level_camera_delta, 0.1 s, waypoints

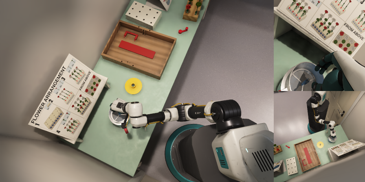R -240 1238 254, -13 99 0, -90 -12 42, 26, tips 15 26 124, 24 67 125, 6 67 125, -10 40 65, -22 39 60. Base. Camera 1436, -10 95 29, 99 10 0

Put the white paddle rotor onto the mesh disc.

R543485521478503509501t500500500i500500500m500501500r500500501l500500500 B500500500
